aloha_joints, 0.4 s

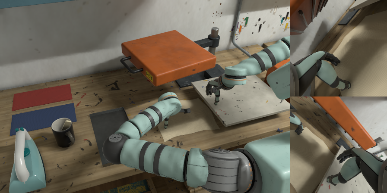R joints 130 40 -103 110 -129 81 -97, 504 4 119, 2 0 -100, 100 -5 2, 54, tips 13 6 105, 18 73 105, 3 73 105. L joints 67 68 -57 116 71 -83 89, 546 209 12, 2 0 -100, -100 5 -2, 60, tips 12 -2 104, 18 -74 106, 3 -75 105. Torso joints 185. Camera -271 556 832, 75 -24 -61, -32 -95 -1
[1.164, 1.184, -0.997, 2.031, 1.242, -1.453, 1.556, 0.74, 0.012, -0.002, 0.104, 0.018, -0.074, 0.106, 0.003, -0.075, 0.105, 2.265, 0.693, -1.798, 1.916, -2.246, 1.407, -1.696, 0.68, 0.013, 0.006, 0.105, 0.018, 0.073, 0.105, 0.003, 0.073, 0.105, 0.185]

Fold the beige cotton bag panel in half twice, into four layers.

[1.153, 1.182, -0.999, 2.028, 1.222, -1.441, 1.555, 0.42, 0.013, -0.006, 0.104, 0.018, -0.055, 0.105, 0.003, -0.055, 0.105, 2.265, 0.692, -1.798, 1.911, -2.243, 1.406, -1.700, 0.68, 0.013, 0.005, 0.105, 0.018, 0.073, 0.105, 0.003, 0.073, 0.105, 0.184]
